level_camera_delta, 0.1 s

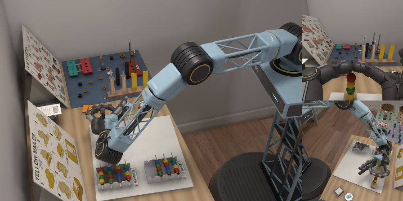R -210 1084 1283, -19 0 98, 98 1 19, 0, tips 0 -11 158, 30 105 171, 0 7 160, -30 105 171. Camera 1228, 0 63 77, 100 0 0

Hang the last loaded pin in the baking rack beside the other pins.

R501479500498500499500t500503498i500492504m500495497r500493504
